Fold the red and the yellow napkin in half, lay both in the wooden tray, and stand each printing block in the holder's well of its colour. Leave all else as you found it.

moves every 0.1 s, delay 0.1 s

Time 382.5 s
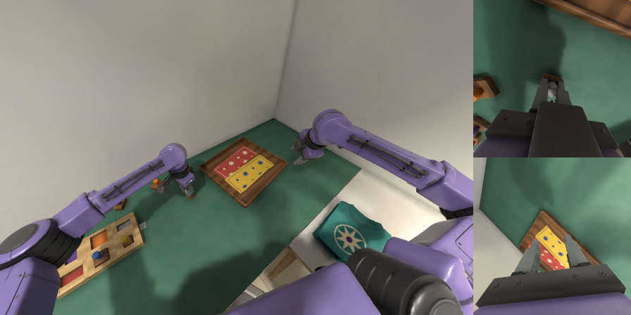C545 R559611363491591540509541409049e624575285 L449644344500600501582500443019e399589276

L489461493500477500500e488475496
L483466489499474500500e483478490
L474477483499473500500
L466486479499473500500
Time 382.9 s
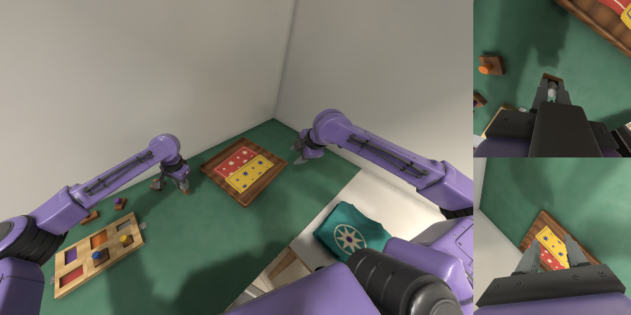C545 R558610363491591540509541409049e624575285 L445633341500600501594500466019e394582273

L460494475500473500500
L457497473500473500500e467494466
L455499471500473500500
L455499471499473500500
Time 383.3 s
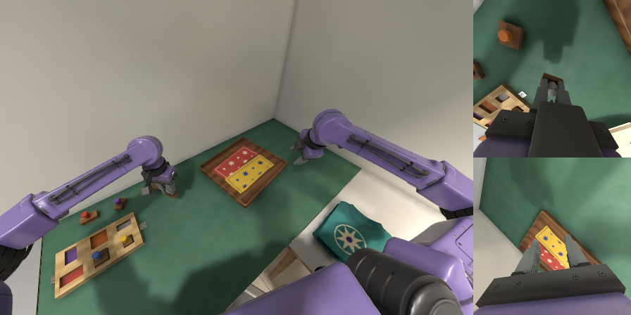C545 R559611363491591540509541409049e624575285 L431631332500600501600500497019e385579264

L455500472499473500500
L455500472499473500500e475494461
L455500472499473500500e477498459
L455500472500473500500
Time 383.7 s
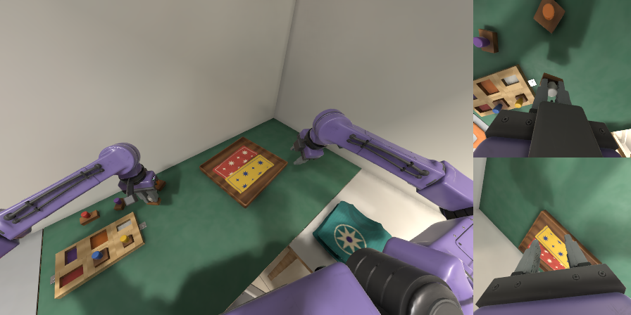C545 R559610363491591540509541409049e624575285 L419631325500600500598500522019e377577252

L455499472500473500500
L456501471500473501500
L457502472499473500500
L460505474499473500500
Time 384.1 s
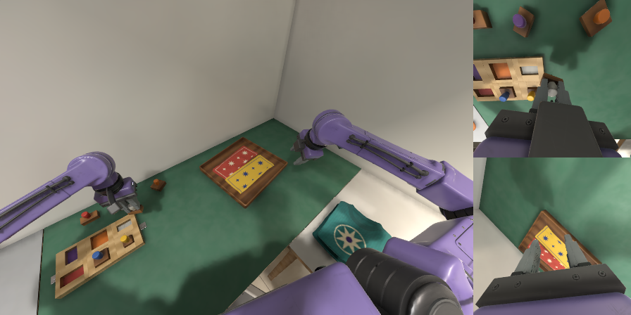C545 R559611363491591540509541409049e625575285 L404632315500600500586500551019e371577239

L466513479499473500500e492502469
L474521484500474500500e495507477
L483526489500478500500
L490525494500483501500
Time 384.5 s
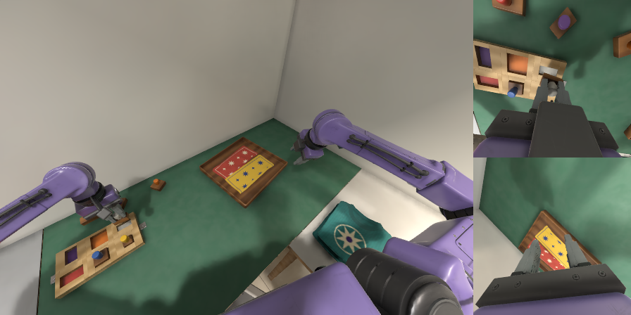C545 R559610363491591540509541409049e625575285 L396637310500600500570500572019e369577231

L495518497
hold
L500503499500498500500
hold
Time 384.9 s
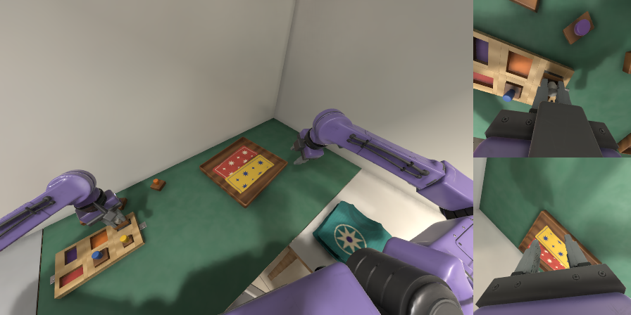C545 R559610363491591540509541409049e624575285 L395641310500600500565500576019e369578231

hold
L500500500
hold
L501502501500499500500
L501504501500498500500
L501506501
L501507501
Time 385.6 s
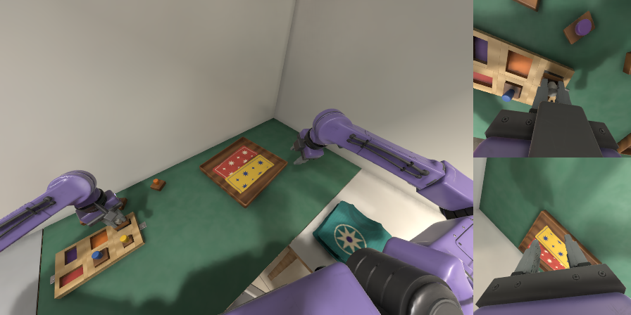C545 R559610363491591540509541409049e624575285 L395641310500600500564500577019e369578231

L501507500
L500507500
L500507500
L500508500
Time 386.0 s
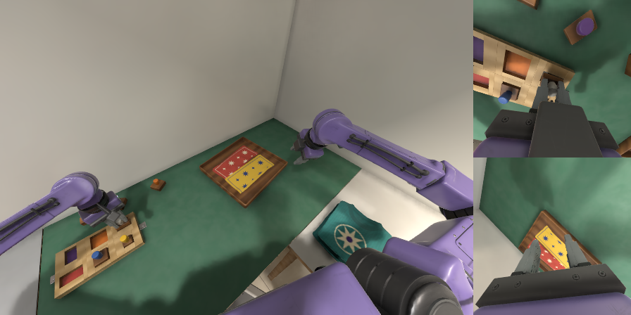C545 R559610363491591540509541409049e624575285 L395643310500600500563500577019e369579231

L500507500
L500506500
hold
hold
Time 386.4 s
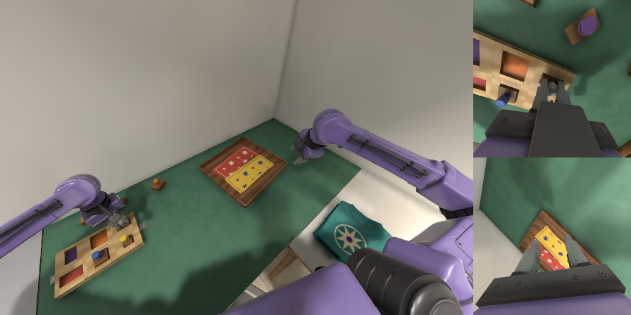C545 R559610363491591540509541409049e624575285 L395645310500600500563500577019e369579231

hold
L500501500500500500519
hold
hold
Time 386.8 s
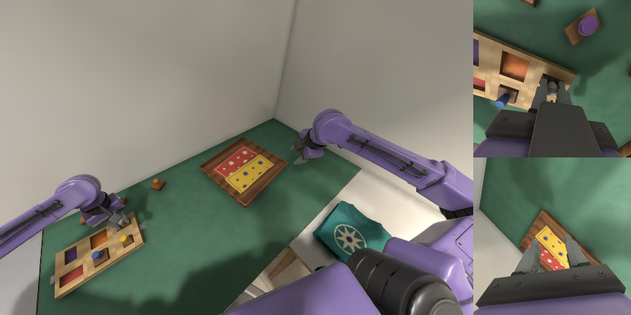C545 R559610363491591540509541409049e624575285 L395646310500600500563500577038e369579231

hold
L500498500500500500505
L500488500501501501500
L500477503502503501505
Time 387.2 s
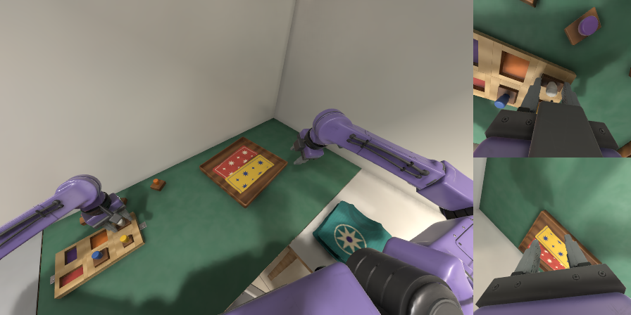C545 R559610363491591540509541409049e625575285 L396644310499600500563500577048e369579231

L504467516503505503500
L510464532504507504500e506494525
L516473551504508504500
L521485564504509504500
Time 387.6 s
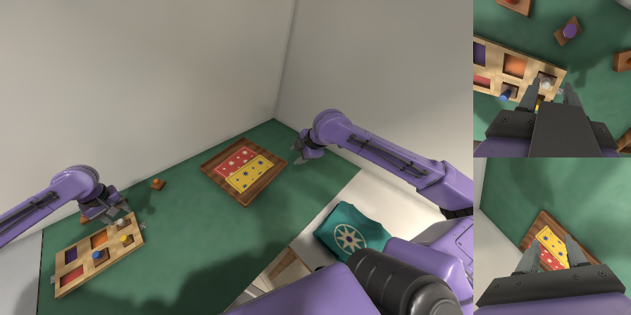C545 R559610363491591540509541409049e624575286 L397636318496600504568500573048e371577237

L523496572504509504500
L525501575505508505500e532504565
L525505575506508505500e537507563
L524509572506508505500e540512557
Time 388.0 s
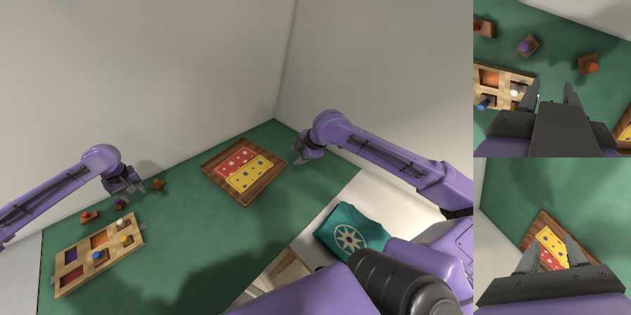C545 R559610363492591540509541409049e625575285 L404635339493599508574500567048e379578256

L521511561505507504500
L516512548504505503500
L510509530503503502500
L505506516
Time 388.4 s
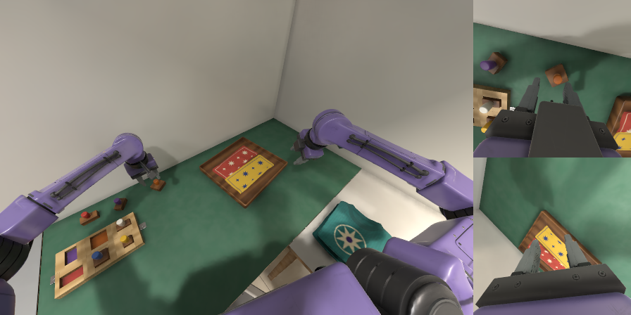C545 R558611363491591540509541409049e624575285 L410638355490599512578500563048e389581269

hold
hold
hold
hold
L500508500500501500494
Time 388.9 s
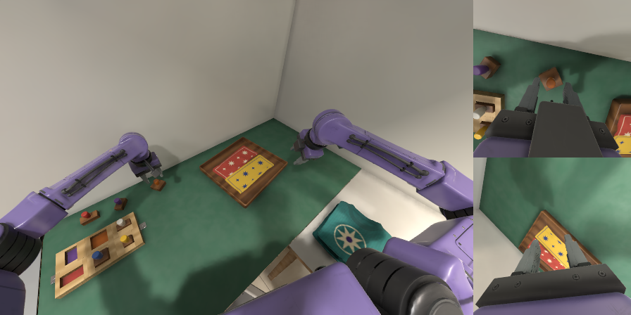C545 R559611363491591540509541409049e625575285 L410639357489599513578500562048e391581270

L499517500500501500488
L499525499
L499526500
L500520500
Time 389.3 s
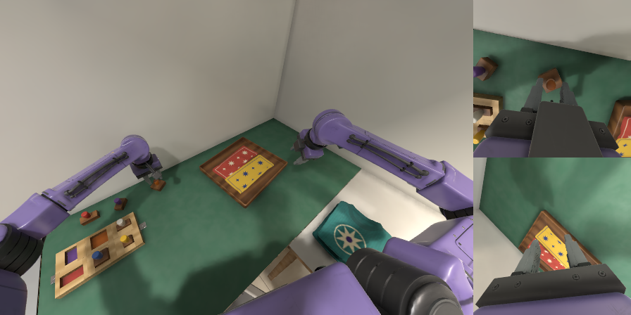C545 R559611363491591540509541409049e624575285 L410643357489599513579500561036e391583270

hold
L500504500501500500500
L500501499501500500464
hold
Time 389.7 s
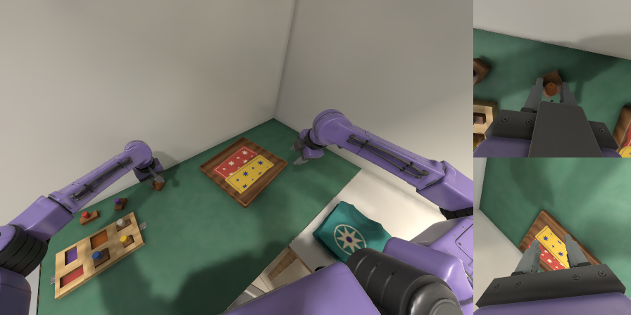C545 R559611363491591540509541409049e624575285 L410647357489598514579500561036e391584270

hold
L500500500
L500499500
L500490500500501500500e499501499
L499478499500503500500
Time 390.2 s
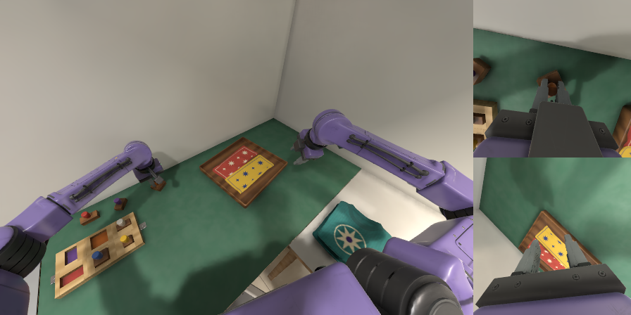C545 R559611363491591540509541409049e624575285 L410647357489598514579500561018e391584270

L497462494500507500500
L493451487500511500500
L485456471500514500500e473482472
L477469456499515500500e465489457
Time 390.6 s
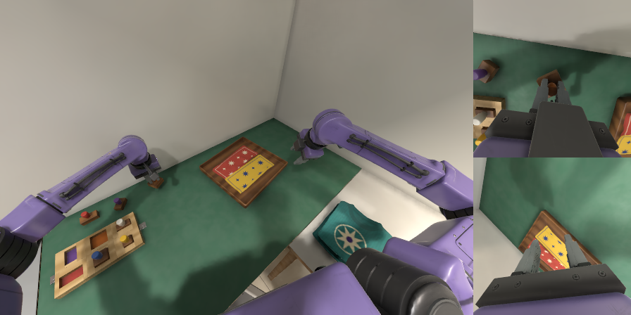C545 R559610363491591540509541409049e624575285 L409636355490598515583500555018e387579266

L470484444499516500500e461497445
L467493437499516500500e462502437
L465498435499516500500
L465499434499515500500
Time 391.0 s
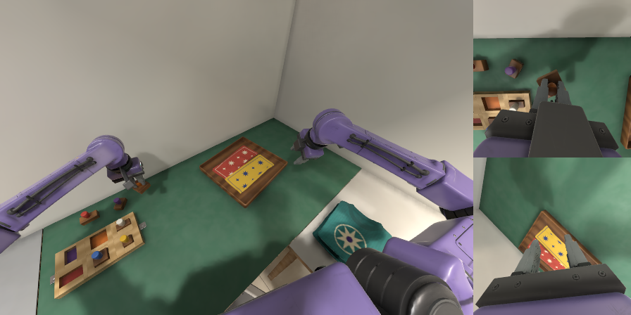C545 R559610363491591540509541409049e625575285 L400631337493598517592500539018e375579249

L465500433499515500500
L466500433499515500500
L466501433499515500500
L467502434499515500500
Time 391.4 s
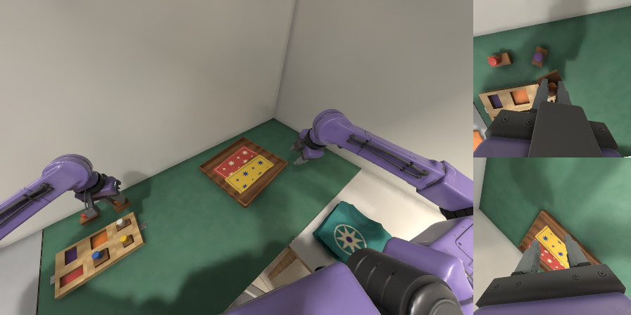C545 R559611363491591540509541409049e624575285 L390631320495598518597500526018e369578227

L470510441499515500500
L474519450499515500500
L482527465499513499500
L489529479500510499500
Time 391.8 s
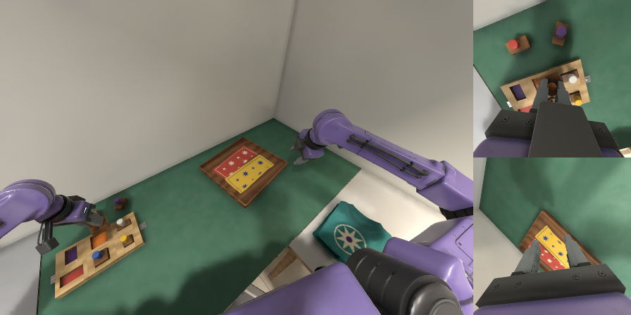C545 R559611363491591540509541409049e624575285 L381634303498598518599500511018e369577209

L495522489500506500500
hold
L499505498
hold
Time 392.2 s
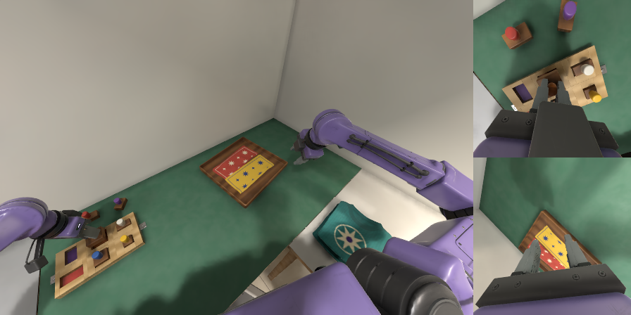C545 R559611363491591540509541409049e625575285 L380640299499598518600500504018e369577206

hold
hold
hold
L501502500
L501504500
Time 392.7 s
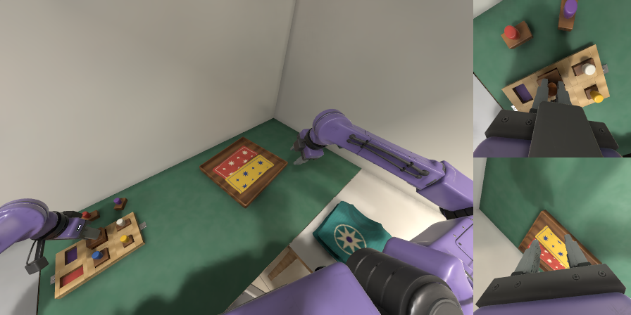C545 R559611363491591540509541409049e624575285 L379640299499598518600500504018e369577206

L501506499
L501507499
L500507499
L500507500
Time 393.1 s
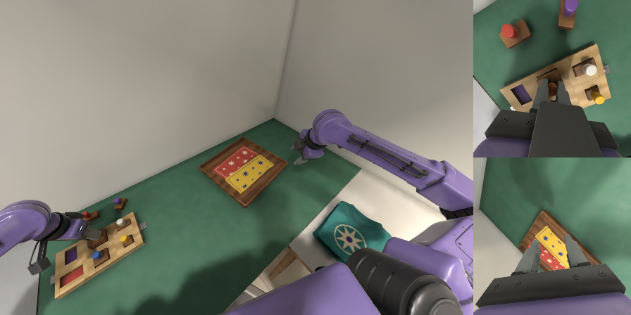C545 R559611363491591540509541409049e625575285 L380643298499598518600500504018e369577206

L500507500
L500508500
L500507500
L500506500
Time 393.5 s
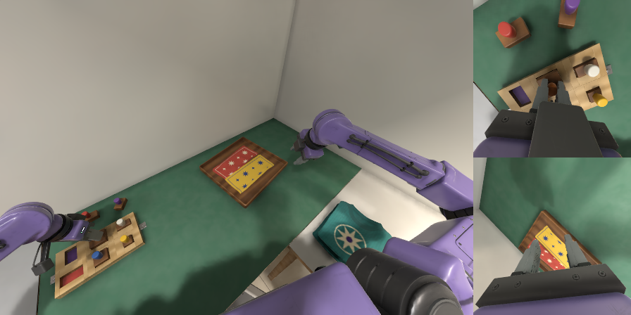C545 R559611363491591540509541409049e624575285 L380645298499598518600500504018e369577207

hold
hold
hold
L500501500500500500519
hold
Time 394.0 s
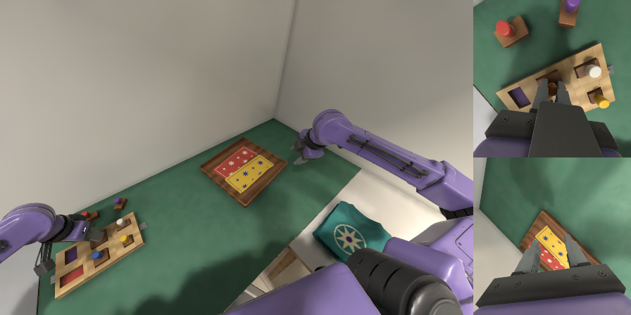C545 R559611363491591540509541409049e624575285 L380645298499598518600500504021e369577207

hold
hold
L500499500500500500504
L500492500500497500500
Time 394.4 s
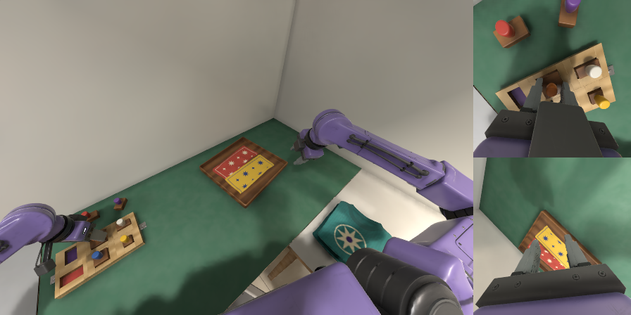C545 R559611363491591540509541409049e624575285 L380646298499598518600500504041e369577207

L499483500500493500506
L496472503500487500500
L492467507500482500500
L483472516500478500500
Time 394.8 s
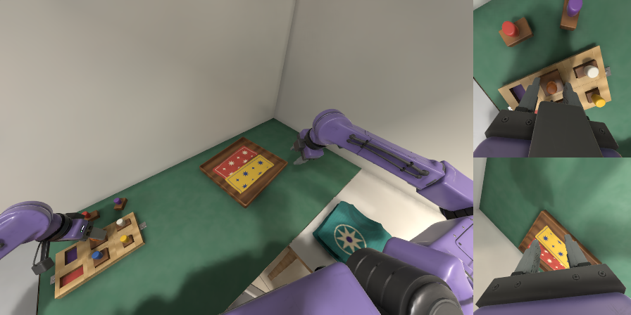C545 R559611363491591540509541409049e625575285 L379641299498598518599500511047e369577207

L474481525500476500500
L465492532500475500500e498505531
L460500537500475500500e499508537
L459506538500475500500
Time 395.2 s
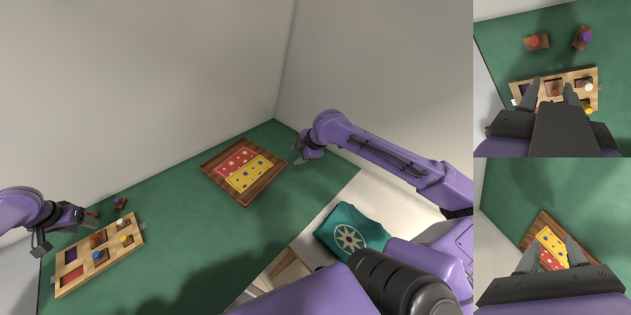C545 R559610363491591540509541409049e624575285 L371634306494598517594500535047e368577215

L461510537500477500500
L467511531500480500500
L474510524500484500500
L483507515
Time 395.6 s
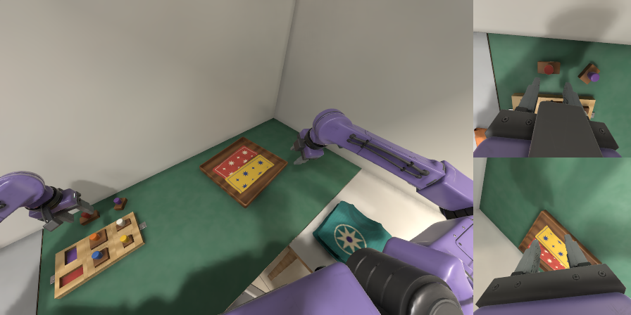C545 R559610363491591540509541409049e625575285 L360637316491599514583500556047e369579226

L491504508
hold
hold
hold
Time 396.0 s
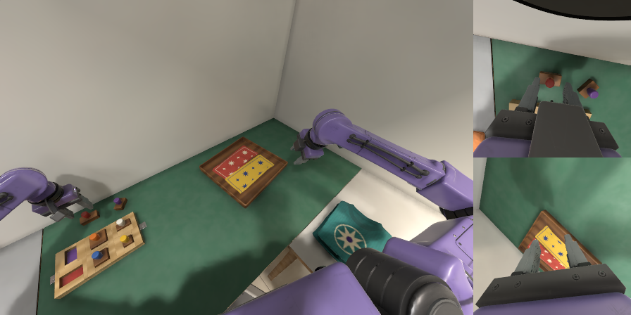C545 R559610363491591540509541409049e624575285 L357638319490599514579499562047e369580228

hold
L499509499500500501494
L498517497500499501488
L498525497
L499526498
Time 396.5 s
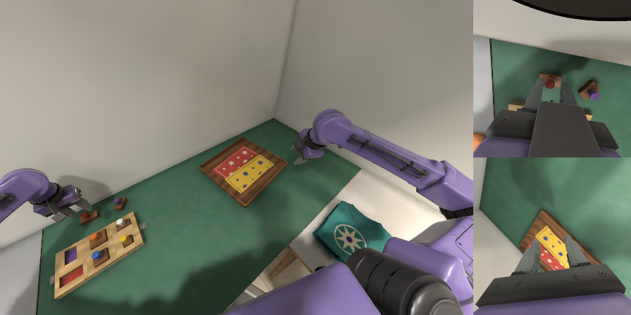C545 R559610363491591540509541409049e624575285 L357641319489599513579500562035e369580228

L499520499
hold
hold
L500501500501500500464
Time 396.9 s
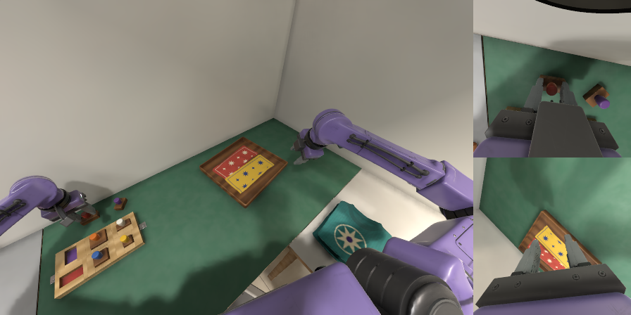C545 R559610363491591540509541409049e625575285 L356647319489598513578500562035e369581228

hold
hold
hold
L500498500
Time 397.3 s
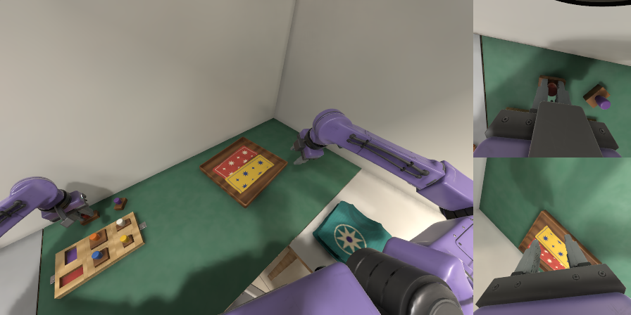C545 R559610363491591540509541409049e624575285 L356647319489598514578500562018e369581228

L501488499
L501475498
L504459491500501500500e498492488
L507450481
L514457463
